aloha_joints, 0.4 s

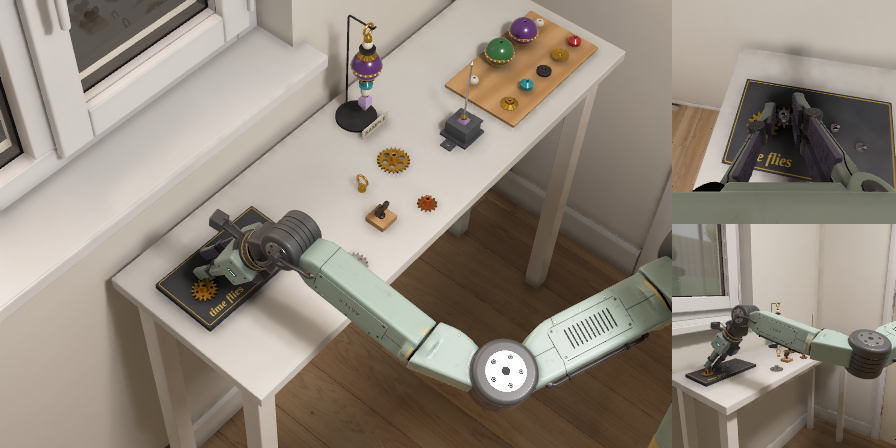R joints -87 78 72 74 111 61 -6, 760 548 48, 62 26 -74, 38 -93 0, 21. Torso joints 600. Camera -230 1038 1541, 49 -37 -79, -59 -80 1
[-1.516, 1.365, 1.258, 1.293, 1.938, 1.073, -0.107, 0.17, 0.600]

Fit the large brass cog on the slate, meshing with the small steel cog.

[-1.517, 1.394, 1.244, 1.316, 1.926, 1.103, -0.130, 0.24, 0.600]
